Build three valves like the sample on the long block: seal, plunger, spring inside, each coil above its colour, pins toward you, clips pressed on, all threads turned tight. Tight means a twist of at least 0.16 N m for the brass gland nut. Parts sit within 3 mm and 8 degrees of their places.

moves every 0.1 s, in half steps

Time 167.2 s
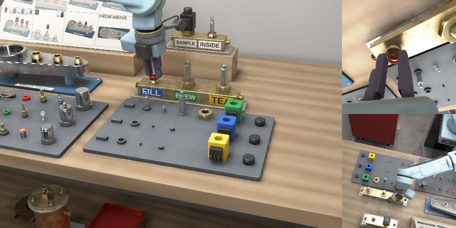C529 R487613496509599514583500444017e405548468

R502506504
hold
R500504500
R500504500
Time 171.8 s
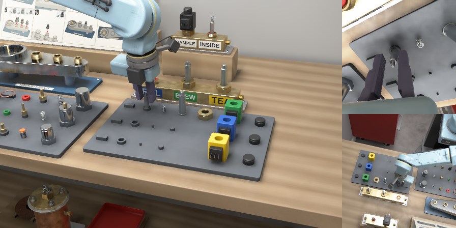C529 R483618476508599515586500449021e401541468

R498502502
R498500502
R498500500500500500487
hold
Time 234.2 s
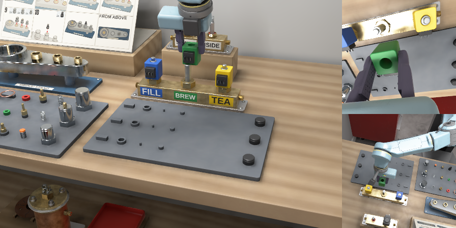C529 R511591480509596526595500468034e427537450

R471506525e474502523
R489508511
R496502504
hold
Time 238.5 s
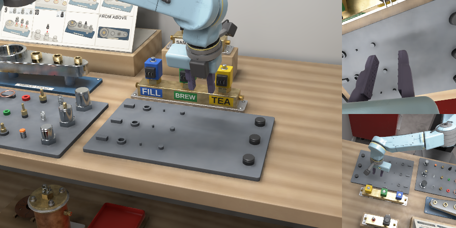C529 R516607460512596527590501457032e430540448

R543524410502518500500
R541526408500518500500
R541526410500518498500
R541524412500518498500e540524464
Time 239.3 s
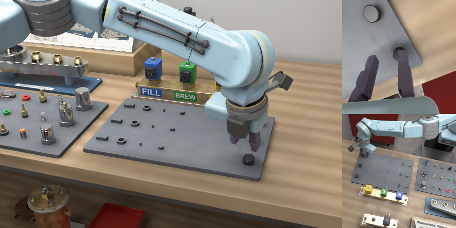C529 R533617422518595524578501437032e447548431

R508504483
hold
hold
R500500502
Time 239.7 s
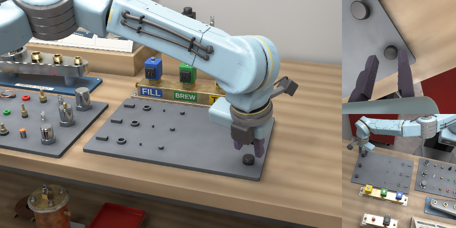C529 R534617420518595524578501437032e448548429

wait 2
R500510500
R500520502
R500522502
R498518502
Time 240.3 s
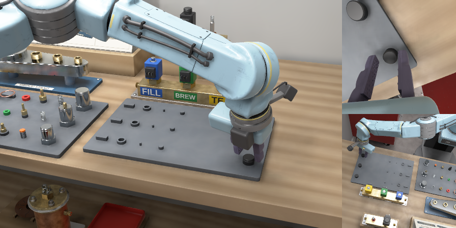C529 R534621421518595524578501437032e448550429

R496512502
hold
R498502502
R498502502500500500481
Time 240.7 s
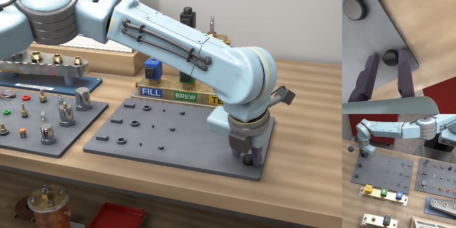C529 R533622421518595524578501437032e448551430

hold
hold
hold
hold
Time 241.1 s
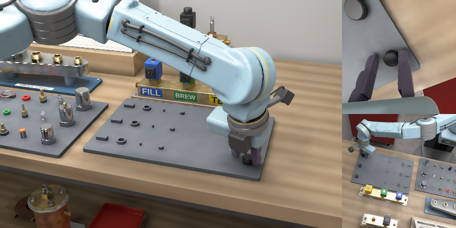C529 R533622421518595524578501437030e448551430

hold
hold
hold
hold
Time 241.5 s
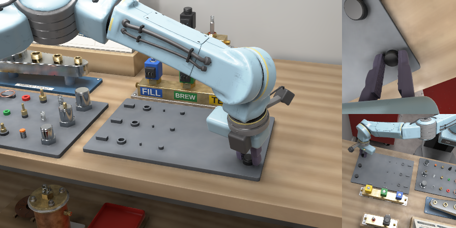C529 R533622421518595524578501437021e448551430

hold
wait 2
R499488506
R498474516
R492464543500502500500
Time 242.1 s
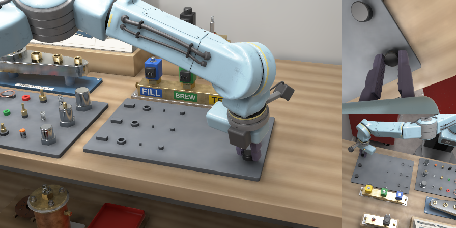C529 R533620423518595524578501437021e447549431

R487462573500504500500
R484460595500504498500
R484460599500506500500
R482462601500506500500e466500543
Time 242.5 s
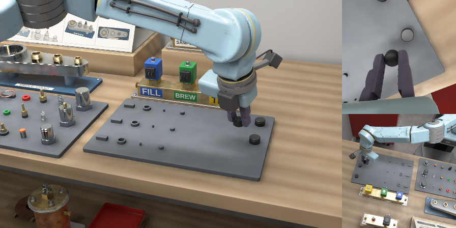C529 R530611441519595523575501434021e440546439

R482462603500506500500e468504539
R482462603500506500500e473504531
R484462601502506500500e479506524
R484464597
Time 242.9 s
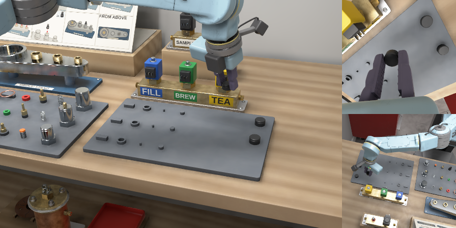C529 R526603463520595522572501431021e435547446

R485468589500502500500
R489474565500502500500
R494486540
R496494516
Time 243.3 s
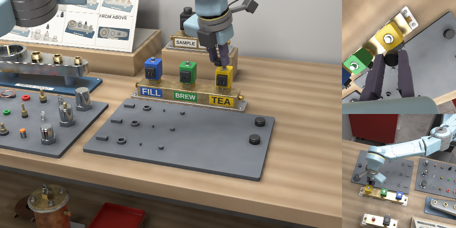C529 R524597478521595522571501430021e434549448

hold
R500498500
hold
R502500500
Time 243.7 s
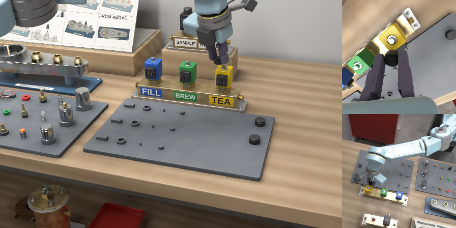C529 R524597479521595522571501430021e434549448

R509504507
R515506512
R517508512
R513506513
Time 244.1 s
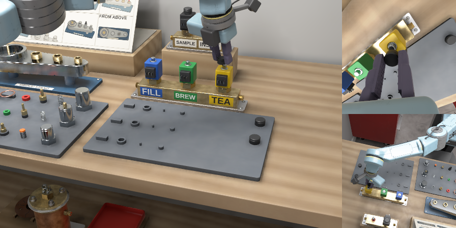C529 R526598481521595522571501430021e438552444

R507506511
R503504506
R502504502
R502508500
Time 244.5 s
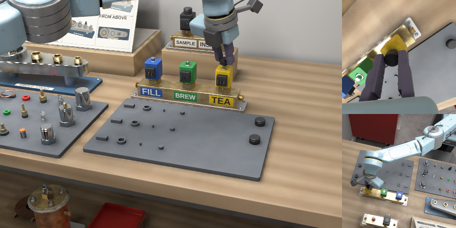C529 R527599482521595522571501430021e441554442

R500508500
R500508500
R500508500
R500508500
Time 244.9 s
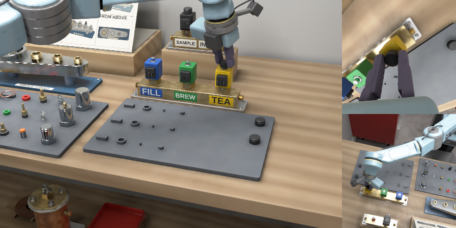C529 R527600482521595522571501430021e441555442

hold
R500502500
hold
hold
R500502500498502500510
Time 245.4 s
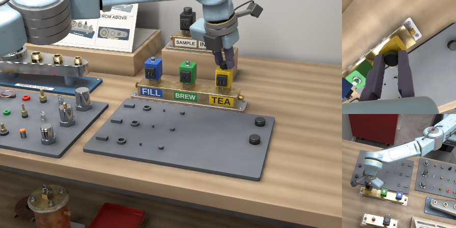C529 R527601482521595522571501430021e441555442

R502498500
R506484501500500500500
R506472501
R497476506
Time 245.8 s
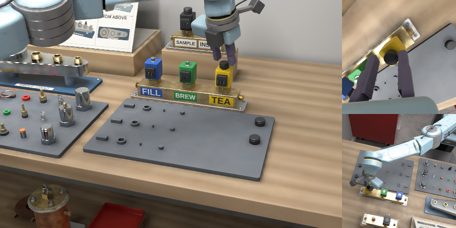C529 R528598482521595522571501429031e443555440

R486488517
R484500517
R489504511
R495508506
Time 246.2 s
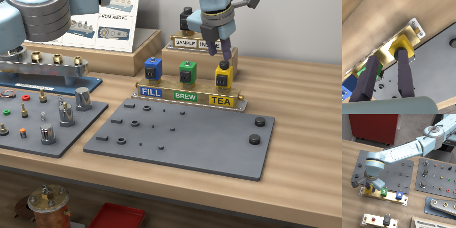C529 R526597485521595522571501429031e440554443

R498510504
R498514502
R498516500
R500520500
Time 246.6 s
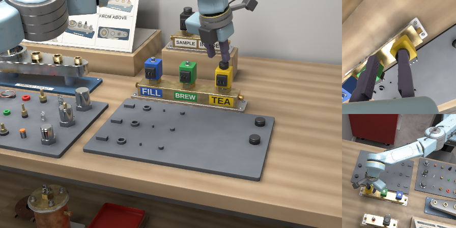C529 R525599486521595522571500429031e439554444

R502526500
R502530500
R500532502
R500534502
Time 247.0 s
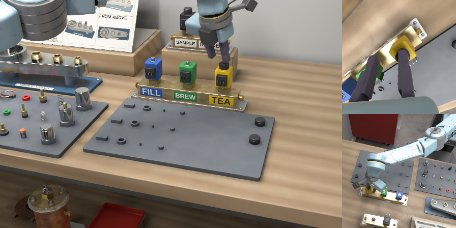C529 R525599485522595522571500429031e439554444

hold
hold
R502526502
R502518502
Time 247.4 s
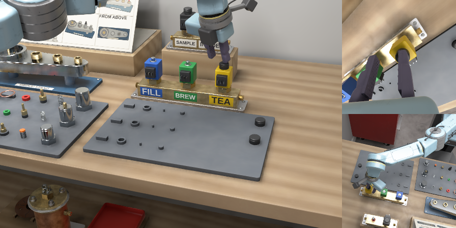C529 R525599485522595522571500429031e439554444

R500508500
R500498500
R502486498
R505476488
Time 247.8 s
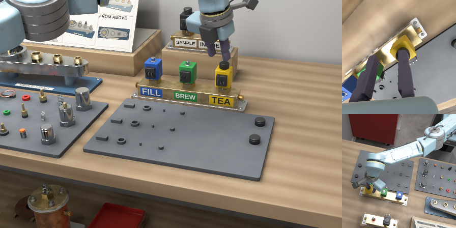C529 R526597485521595522571501429031e440554443

R512484463
R518502438498498502500e496488496
R524516418e507494493
R530524406498498502500e512498485
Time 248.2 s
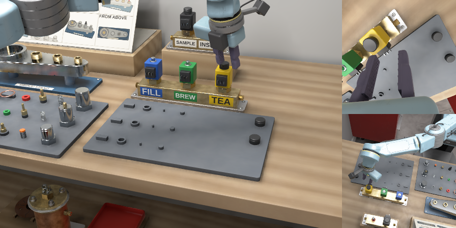C529 R530598471520596521571501430031e440551442

R530528404498498502500
R528530404496498504500
R528530404496498504500
R527536408498498504500
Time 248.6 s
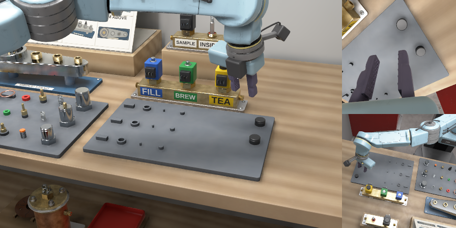C529 R535603452518597519573500431031e445551436

R524552422498498504500
R519564436498498502500
R512554461
R506536477
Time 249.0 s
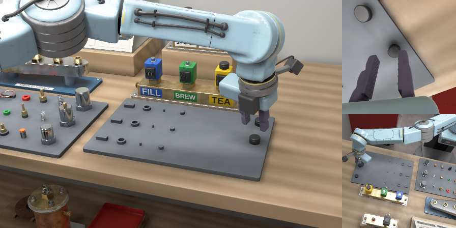C529 R539615438516597518574501432031e450556430

R503518490
hold
hold
hold
R500510502
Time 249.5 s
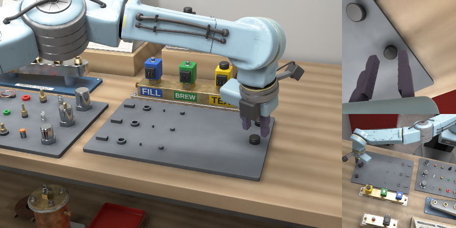C529 R539617437516597518574501432031e450557429

R500520502
R498522502
R498518502
R496512504
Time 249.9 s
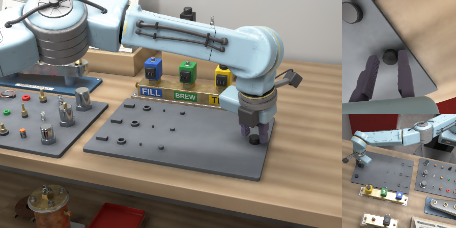C529 R539622438516597518573501432031e450559430

R498508504
R498502502
hold
hold
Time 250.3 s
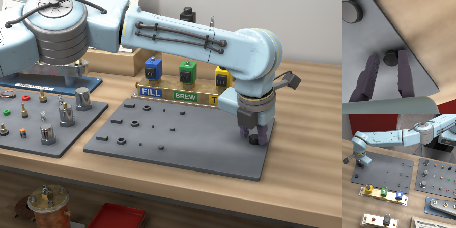C529 R538622438516597518573501432031e450559430

R500500502500500502482
hold
hold
hold
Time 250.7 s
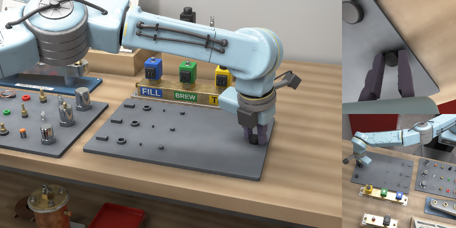C529 R538622438515597518573501432021e450560430

hold
hold
hold
hold
R496488504
